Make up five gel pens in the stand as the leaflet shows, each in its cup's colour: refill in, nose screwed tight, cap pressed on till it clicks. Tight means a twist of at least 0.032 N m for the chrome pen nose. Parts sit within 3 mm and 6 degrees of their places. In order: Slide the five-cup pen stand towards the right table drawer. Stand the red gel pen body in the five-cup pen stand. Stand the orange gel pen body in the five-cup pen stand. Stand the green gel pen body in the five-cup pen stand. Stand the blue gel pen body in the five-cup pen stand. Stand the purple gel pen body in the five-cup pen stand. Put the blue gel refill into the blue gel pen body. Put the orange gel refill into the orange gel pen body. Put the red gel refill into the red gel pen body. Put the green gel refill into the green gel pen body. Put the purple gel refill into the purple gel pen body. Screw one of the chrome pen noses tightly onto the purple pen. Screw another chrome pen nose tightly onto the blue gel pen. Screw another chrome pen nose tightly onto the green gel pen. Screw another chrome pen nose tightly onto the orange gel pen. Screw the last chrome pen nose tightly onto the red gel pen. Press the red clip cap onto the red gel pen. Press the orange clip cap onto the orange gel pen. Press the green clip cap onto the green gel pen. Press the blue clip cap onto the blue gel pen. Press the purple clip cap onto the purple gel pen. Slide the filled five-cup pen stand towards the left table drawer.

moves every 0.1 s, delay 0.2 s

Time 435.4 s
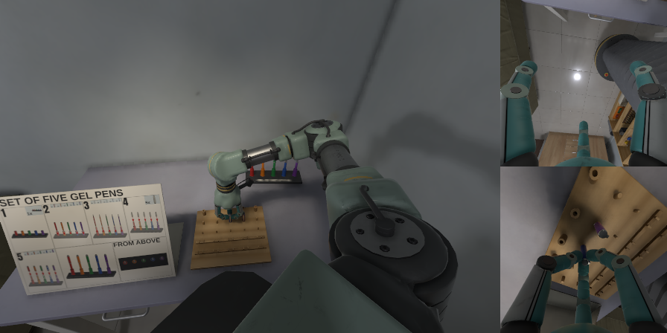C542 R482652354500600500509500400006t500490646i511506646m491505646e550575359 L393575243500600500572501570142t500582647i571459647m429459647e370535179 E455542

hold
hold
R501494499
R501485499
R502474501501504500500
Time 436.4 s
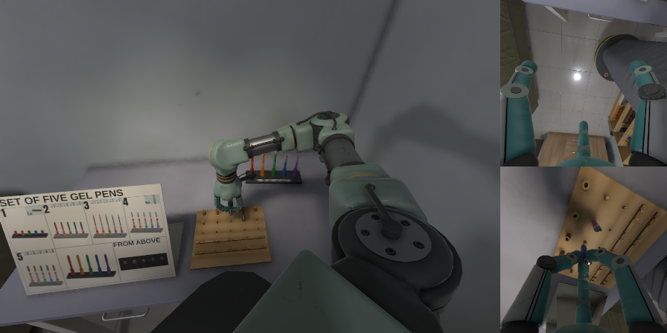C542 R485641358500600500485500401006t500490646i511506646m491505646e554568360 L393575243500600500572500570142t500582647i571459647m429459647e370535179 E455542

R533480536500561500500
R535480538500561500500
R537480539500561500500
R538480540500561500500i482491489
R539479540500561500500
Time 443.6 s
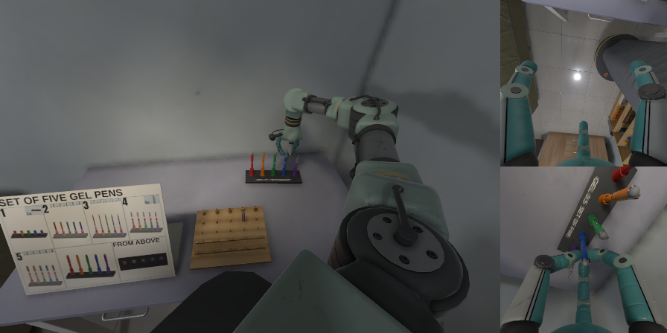C542 R540633417498600501501499600015t500486646i515509646m487508646e573559354 L393575243499600500572501570142t500582647i571459647m429459647e370534179 E455542

Rm498501500
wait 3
R500495498
R501488498
R501479497500498500500
R499469495500495500500
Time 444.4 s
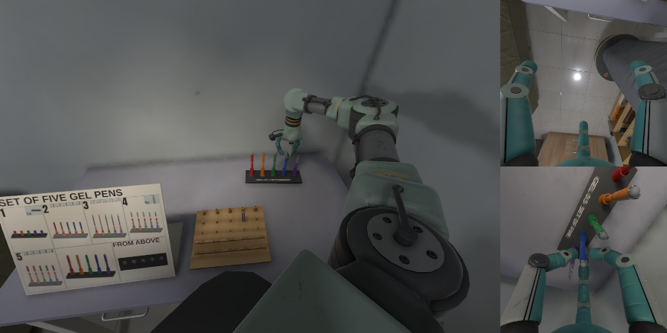C542 R540632417498600501501499600021t500482646i516509646m484510646e573558354 L393575243499600500572501570142t500582647i571459647m429459647e370534179 E455542

R494467489500486500500
R485477479500470500500
R478491469500455499500
R473502463500445499500
R472507460500440499500
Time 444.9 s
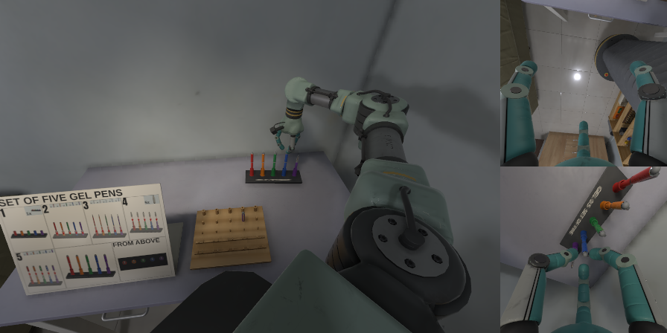C542 R538622413498600501480499598021t500482646i516510646m484510646e577556352 L393575243499600500572501570142t500582647i571459647m429459647e370534179 E455542

R471509459500439499500
R471510459500439499500
R470510459500439499500
R471510459500438500500e497501502
R470510458500438500500e492502504
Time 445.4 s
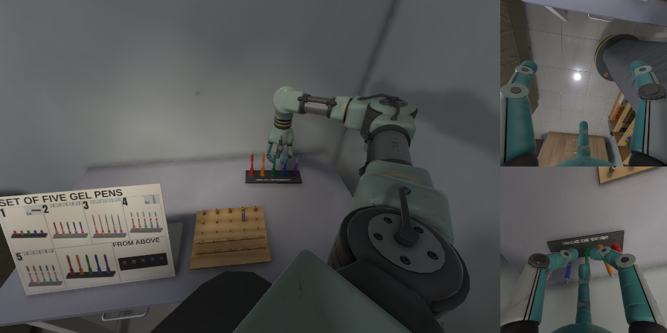C542 R526626397500600500413500549021t500482646i516510646m484510646e579558351 L393575243499600500572501570142t500582647i571459647m429459647e370534179 E455542

R470510458500438500500
R469510457500439500500
R469510457500439500500
R469511457500439500500
R469511457500438500500
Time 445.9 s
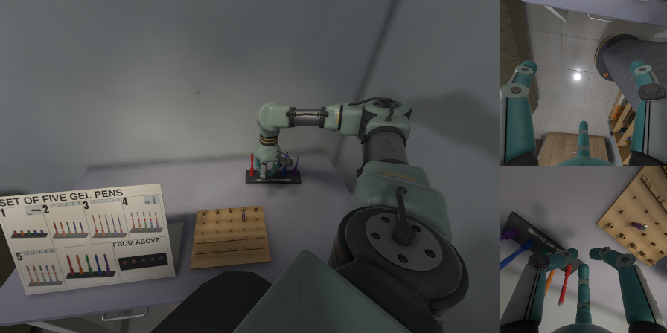C542 R513631380500600500408500462021t500482646i516510646m484510646e576559353 L393575243500600500572501570142t500582647i571459647m429459647e370534179 E455542

R469511457500438500500
R470510458500440500500
R472510461500444500500
R477511467500453500500
R485515477500468500500
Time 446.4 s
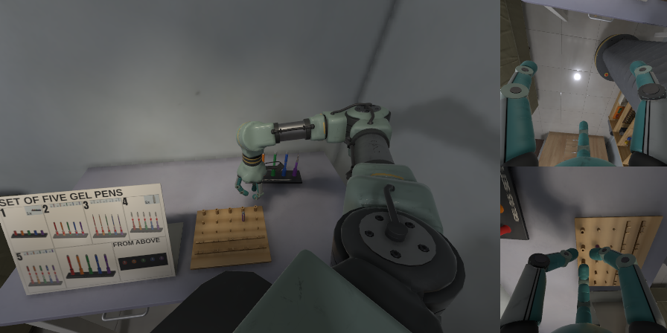C542 R500636363500600500472500404021t500482646i516510646m484510646e568564356 L393575243500600500572501570142t500582647i571459647m429459647e370534179 E455542

R492516487500483500500
R497512494
hold
hold
hold
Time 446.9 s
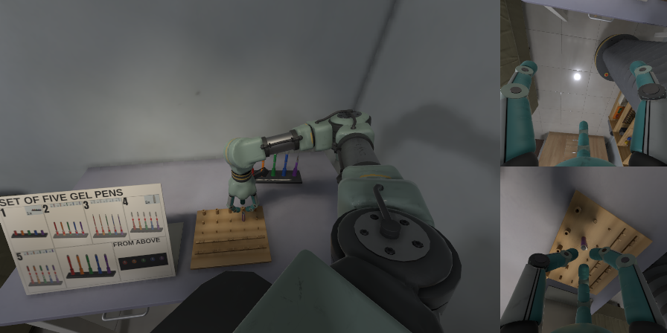C542 R494642355500600500508500400021t500482646i516510646m484510646e563568357 L393575243500600500572501570142t500582647i571459647m429459647e370534179 E455542

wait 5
R501499500
R502499500
hold
hold
hold
R501509499500499500500
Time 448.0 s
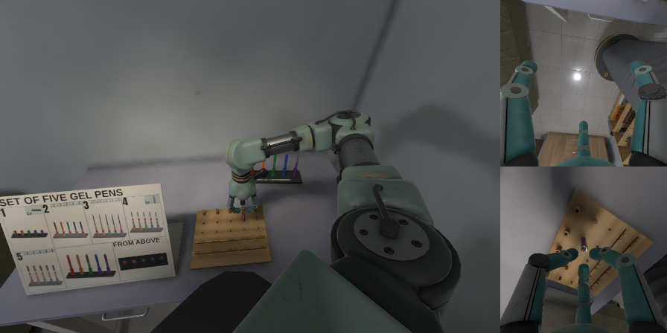C542 R495642355500600500508500400021t500482646i516510646m484510646e564568357 L393575243500600500572501570142t500582647i571459647m429459647e370534179 E455542

R502519499
R501526499
R501525499e495510500
R500517499500500501500
hold
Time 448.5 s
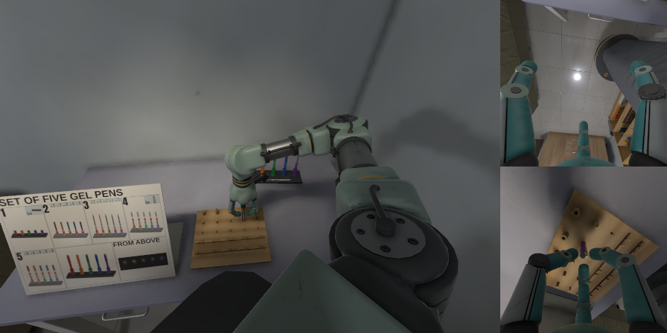C542 R495650355500600500509500400021t500482646i516510646m484510646e563571357 L393575243500600500572501570142t500582647i571459647m429459647e370534179 E455542

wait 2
R501499499
hold
Rt500504500i497498500m504497500
hold
Ri497498500
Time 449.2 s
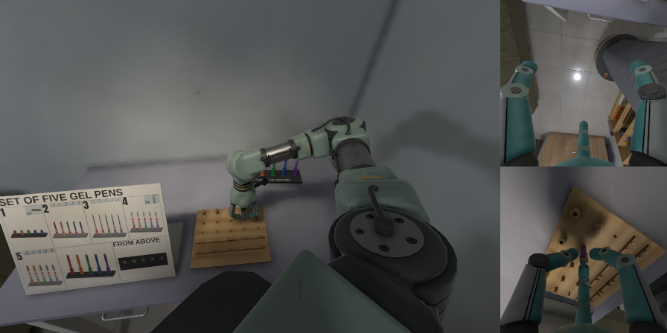C542 R495652356499600500509500400020t500482646i516509646m484509646e563572357 L393575243500600500572501570142t500582647i571459647m429459647e370534179 E455542

Rt500504500i497498500m504498500
Ri497498500m504498500
Rt500504500i497498500m504498500
Rt500499500i496498500m500500499
Rt500502499i497498498m504497497
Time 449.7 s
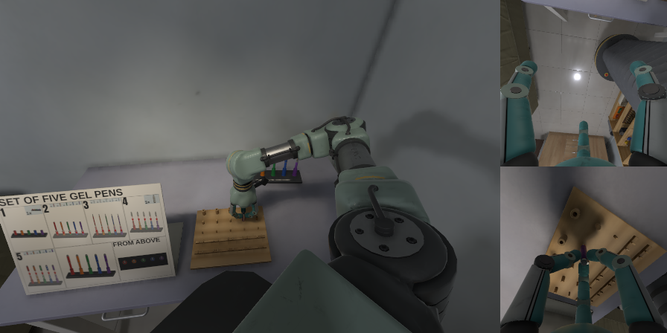C542 R495652356499600500509500400010t500488646i512507647m489507647e563572357 L393575243500600500572501570142t500582647i571459647m429459647e370534179 E455542

Rt500508496i490494494m512493493
Rt500511494i488493492m515492492
Rm513492493
Rt500510495
hold
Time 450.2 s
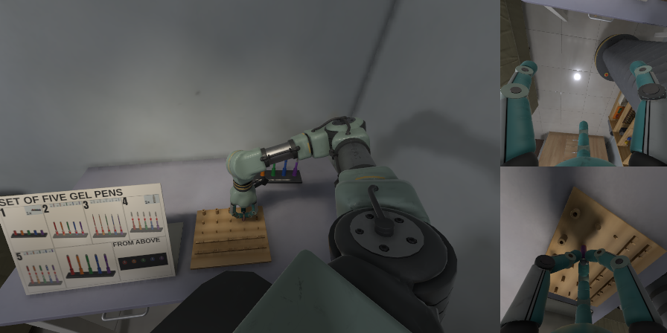C542 R495652356499600500509500400007t500489646i510505646m490506646e563572357 L393575243500600500572501570142t500582647i571459647m429459647e370534179 E455542

hold
R501494499
R501485499
R503474502500504500500
R507467507500511500500
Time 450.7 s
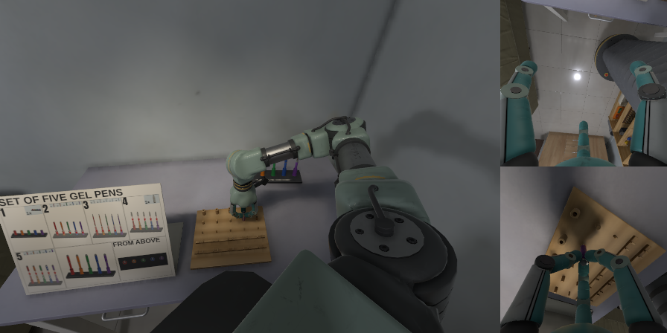C542 R495650355499600500509500400007t500488646i510505646m490506646e563571357 L393575243500600500572501570142t500582647i571459647m429459647e370534179 E455542

R515466516500525500500
R525471525500540500500
R532476533499552500500
R536479537499558500500
R537480539499560500500t500511494i487493492m514491491
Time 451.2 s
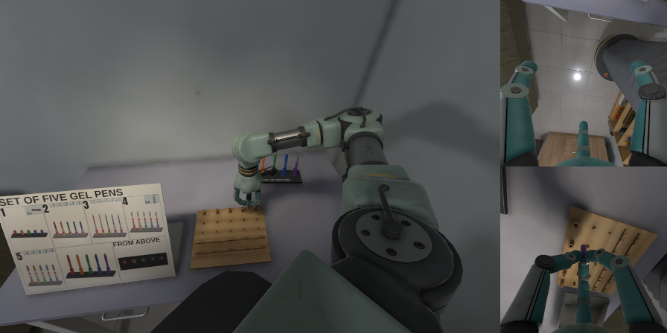C542 R502639363499600500469500405007t500488646i510505646m490506646e571564355 L393575243500600500572500570142t500582647i571459647m429459647e370534179 E455542

R537480539500561499500t500513494i486492491m516490490
R537480538500561499500t500514492i484491489m518489488
R537480538500561499500
R537480538500561500500
R538479539500561500500t500513493
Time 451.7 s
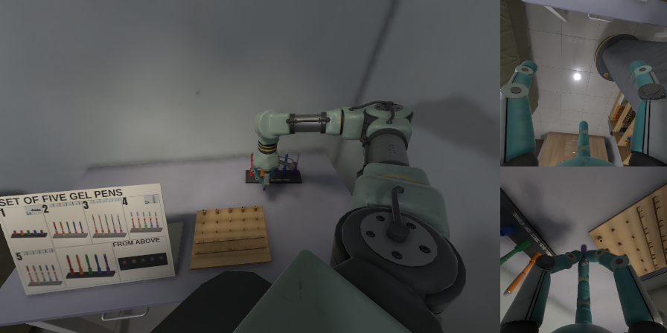C542 R517631379500600500407500463006t500489646i510505645m490505646e581559350 L393575243500600500572501570142t500582647i571459647m429459647e370534179 E455542

R538479540500561500500
R539479540500561500500
R538479540500561499500
R539479540501561499500e498493502
R539479540501560499500e495493504
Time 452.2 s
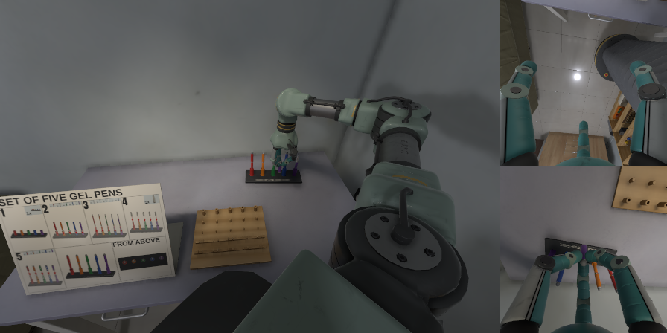C542 R533623397499600499413500549006t500489646i510505645m490505646e585557348 L393575243499600500572501570142t500582647i571459647m429459647e370534179 E455542

R539478540501560500500e491493506
R537481538500557500500e487496508
R532485534500552500500e484497510
R524496525500540500500e485499509
R514508514501524499500e489502507
